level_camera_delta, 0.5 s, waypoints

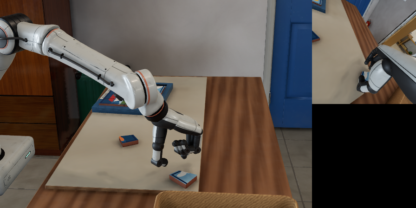R 34 642 1169, -2 100 1, 79 1 61, 31, tips 23 30 158, 22 103 160, 9 62 105, -14 58 93, -30 55 85. Base. Camera 697, -1 37 93, 100 3 0

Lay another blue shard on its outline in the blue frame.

R515516466500477499499t500500500i500499500m500500500r500500499l500500500 B500500500
